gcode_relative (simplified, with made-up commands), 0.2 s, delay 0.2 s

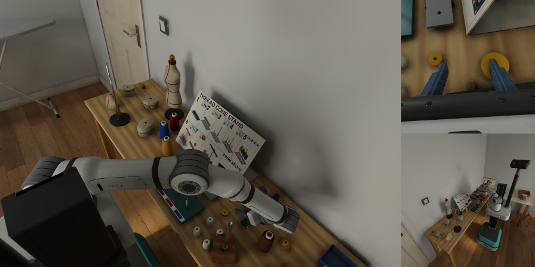R -246 -537 51, 70 -5 -71, -7 -100 0, 64. Base. Camera -497 -62 919, 55 -47 -69, -62 -78 5

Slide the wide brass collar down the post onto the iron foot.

G91 G1 X-5.3 Y-9.2 Z0.5 A0.1 B0.2 C1.1 S69.7
